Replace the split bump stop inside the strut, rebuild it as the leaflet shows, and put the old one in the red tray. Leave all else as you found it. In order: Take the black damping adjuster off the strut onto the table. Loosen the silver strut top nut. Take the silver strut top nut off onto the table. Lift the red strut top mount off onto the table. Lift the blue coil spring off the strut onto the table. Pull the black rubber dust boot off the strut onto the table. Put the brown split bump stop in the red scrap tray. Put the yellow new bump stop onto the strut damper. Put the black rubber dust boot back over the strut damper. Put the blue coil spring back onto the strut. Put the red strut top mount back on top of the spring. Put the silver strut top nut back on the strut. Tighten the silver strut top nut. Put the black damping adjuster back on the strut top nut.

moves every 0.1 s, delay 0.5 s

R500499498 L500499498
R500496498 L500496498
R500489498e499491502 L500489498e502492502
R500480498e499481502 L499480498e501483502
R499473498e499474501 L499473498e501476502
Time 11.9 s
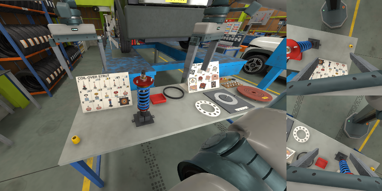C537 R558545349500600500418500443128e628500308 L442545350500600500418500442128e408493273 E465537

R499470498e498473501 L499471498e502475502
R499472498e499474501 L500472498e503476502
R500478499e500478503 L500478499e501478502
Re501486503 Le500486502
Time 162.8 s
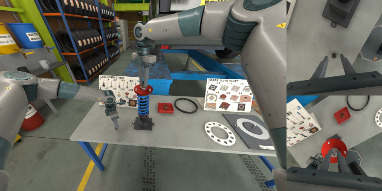C536 R502574377500600500571500430023e567498322 L449655366500600500549500413050e387546324 E500536

hold
hold
R501499499
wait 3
R501499499500500500527 L501500499
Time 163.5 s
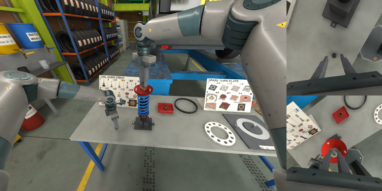C536 R502574377500600500570500428023e567498322 L449655366500600500549500413050e387546324 E500536

L500504499
R501498498 L499510499
R501491497 L498517498
R501482497500500501500 L499521498
R503467496 L499519498
R508458492500498500500 L500516499
R522465482500492500500 L501509499
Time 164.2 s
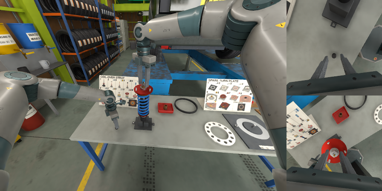C536 R502574378500600500570500428050e567498322 L449656366500600500549500413050e387547324 E500536

R538479471500485500500 L501503499500500500460
R550493464500482500500 L501500499500500500460
R554499462500480500500 L502499499500500500460
R553502461500480500500 L501499499
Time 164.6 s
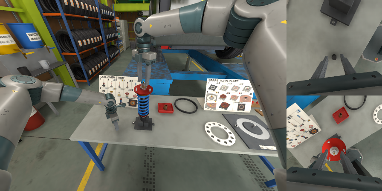C536 R502567377500600500570500429050e567495320 L448664366500600500549500413050e388551325 E500536

R552502461499480500500e558502479
R552502461499480500500
R552502461499480499500
R553503461499480499500
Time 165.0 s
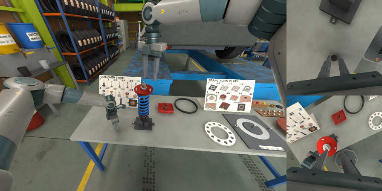C536 R515560367500600501581500441050e586491314 L448665366500600500549500413021e388552325 E500536

R553503461499480499500
R551502462499481500500
R547502464499482500500e545517471
R537501472499486499500
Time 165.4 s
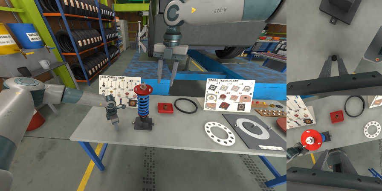C536 R533561354499600501593501463050e607492305 L448666366501600500549500413021e388553325 E500536

R526501480499490499500
R513500489
hold
R501499498500499500500
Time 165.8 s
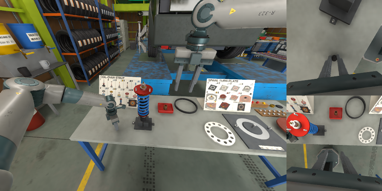C536 R551562341499600501599501486050e626497294 L448666366500600500549500413021e388553325 E500536

hold
hold
hold
hold
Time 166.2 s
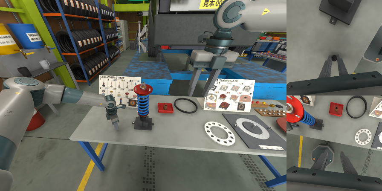C536 R560562335500600500600500498050e632500290 L448665366500600500549500413021e388552326 E500536

R499500499
L499499499
R499500499
hold
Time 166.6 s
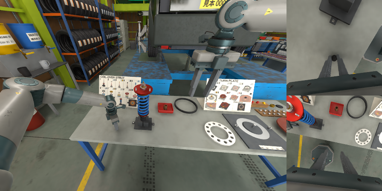C536 R560562335500600500600500499050e632500289 L448665366500600500549500413021e388552326 E500536

hold
L500491499
L500481499
L500464500500503500500e498478497
L501449500500507500500
L503438499500511500500
R500499499 L504434499500514500500
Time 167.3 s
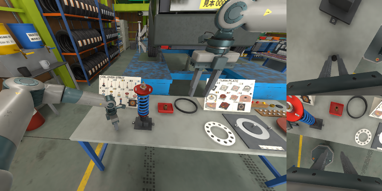C536 R560562335500600500600500499050e632500289 L448665366500600500549500413021e388552325 E500536

L504432499500516501500
L503432500499517501500e499465491
L503431500499516500500e501466491
L504431499499516500500e502467491
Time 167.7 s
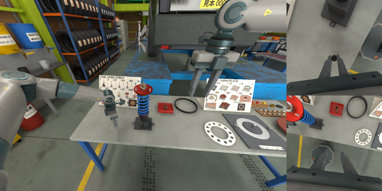C536 R560562335500600500600500499050e632500289 L448649366501600500542500409021e385542323 E500536

L504431499500516500500e503470491
L504431499500516501500e504471491
L503432500500516501500e506473492
L504431500500516501500e508473493
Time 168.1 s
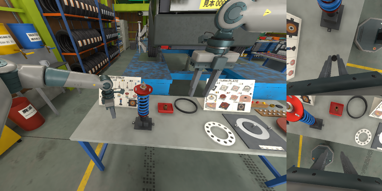C536 R560562335500600500600500499050e632500290 L449625367500600500523500403021e384530319 E500536

L506432500500517500500e511474494
L509433501500518500500e515474496
L518436503499519500500
L528440505500519501500
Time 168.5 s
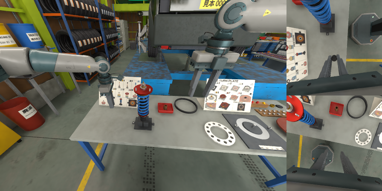C536 R560562335500600500600500499050e632500290 L451604367500600501506500400021e384522316 E500536

L542451508500520501500
L552461509500520500500
L559474511500519500500e557490520
L563483512500518500500e561494520
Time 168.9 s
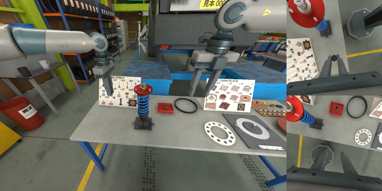C536 R560562335500600500600500499050e632500290 L454577368500600500482500402021e389509313 E500536

L565489513501517500500e564498519
L564492513501516500500
L556499511501514500500
L544507508501511499500
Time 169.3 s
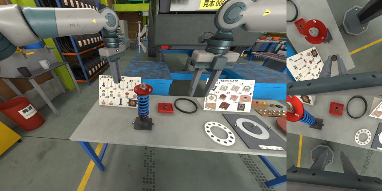C536 R560562335500600500600500499050e632500290 L471562371500600499459499409021e405504318 E500536

L527514505501507499500
L512517502
L503512500
hold
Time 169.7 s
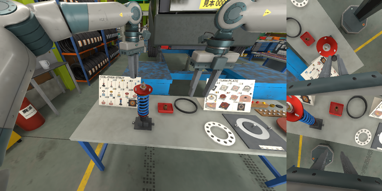C536 R560562335500600500600500499050e632500290 L493559376499600499441499419021e427503324 E500536

hold
L500500498
hold
hold
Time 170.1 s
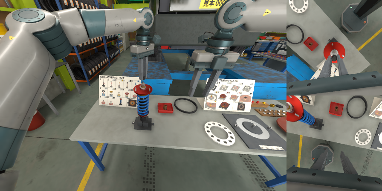C536 R560562335500600500600500499050e632500290 L501564378500600500436500423021e433507327 E500536

L498500499
L498501499
L498502499
L499503498
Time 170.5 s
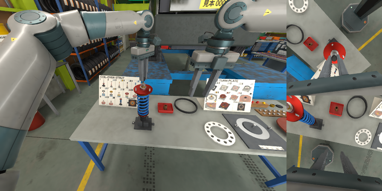C536 R560562335500600500600500499050e632500290 L501565378500600500436500423021e433507327 E500536

L499504498
L499504498
L498504499
L498505499
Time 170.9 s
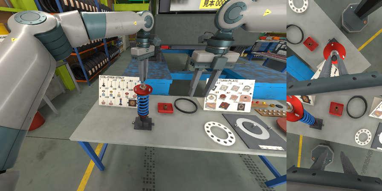C536 R560562335500600500600500499050e632500290 L501566378500600500436500423021e433507327 E500536

L499505499
hold
hold
hold
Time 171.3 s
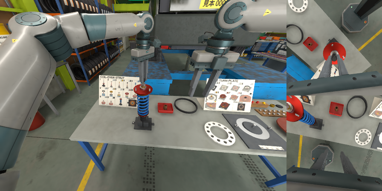C536 R560562335500600500600500499050e632500290 L501567378500600500436500423021e432508328 E500536

hold
hold
L499499498
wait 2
L498501498
L498503498
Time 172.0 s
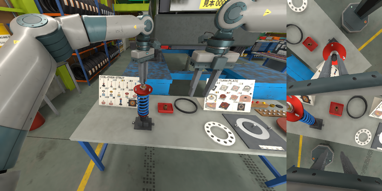C536 R560562335500600500600500499050e632500289 L501568378500600500436500423021e432509328 E500536

L499505499
L499507499
L499508499
L499510499
L499511499
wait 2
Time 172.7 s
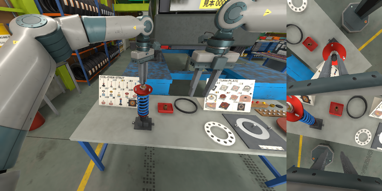C536 R560562335500600500600500499050e632500290 L501569378500600500436500423021e431509328 E500536

L499509498
L499506498
L499503498
L499499498
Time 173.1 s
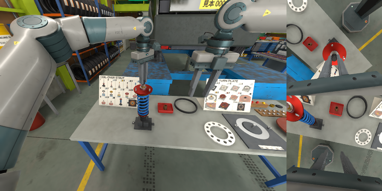C536 R560563335500600500600500499050e632500290 L501569378500600501436501423021e431509329 E500536

L499496498
hold
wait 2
L499499498500500500500
hold
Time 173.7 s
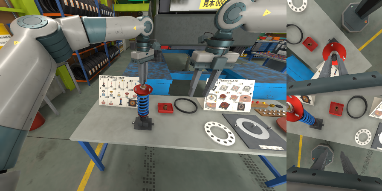C536 R560562335500600500600500499050e632500290 L501569378500600500436500423021e431509328 E500536

hold
hold
L499499498500500500500
hold
hold
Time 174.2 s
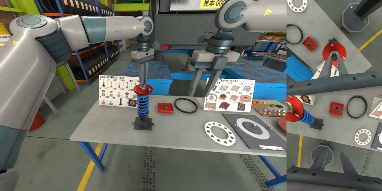C536 R560562335500600500600500499050e632500289 L501569378500600500436500423021e431509328 E500536

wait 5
L499499498500500500529
hold
hold
hold
L498498500
L498492499
L498483498
L492475493501496500500
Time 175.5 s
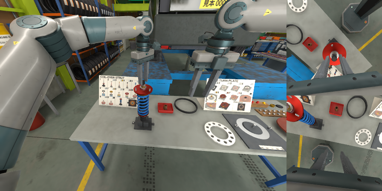C536 R560562335500600500600500499050e632500289 L501569378500600500436500423050e431509328 E500536

L485473488501492500500
L476480482500486500500
L469491478500482500500
L466498475499480500500
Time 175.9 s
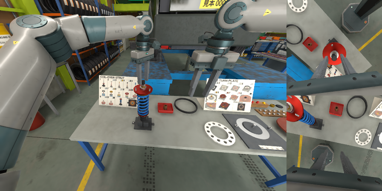C536 R560562335500600500600500499050e632500289 L501567378500600500436500423050e431508328 E500536

L465502475499480500500
L465502475499479500500e463492484
L466502474500479500500
L466501474500479500500
